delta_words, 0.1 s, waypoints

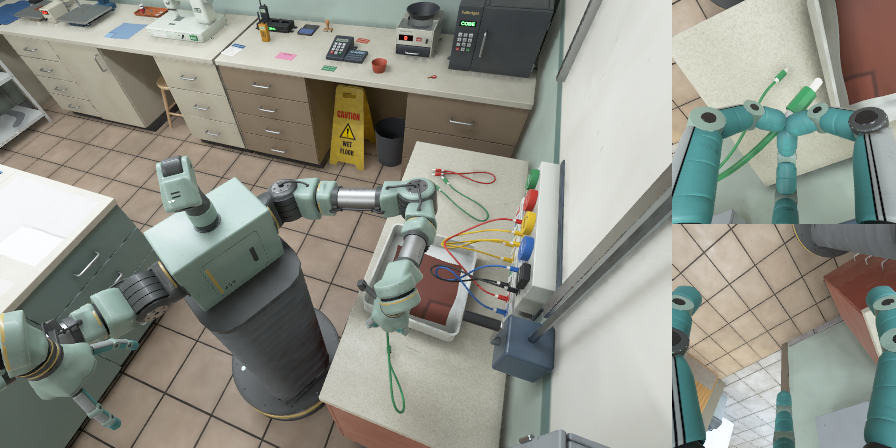R -507 691 168, 0 100 0, 99 0 11, 142, tips 0 -82 147, 71 41 147, -71 41 147. L 62 893 355, -4 99 13, 23 -12 96, 2, tips 0 10 130, 9 -2 133, -8 -1 134. Base. Camera 1132, -6 79 61, 100 8 0

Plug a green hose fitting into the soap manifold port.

R right 0 tipaway 0 L right 12 up 98 near 1 tipnear 4 cw 37 tipright 13 close 2t500498499i489503493m511503493 B500501500
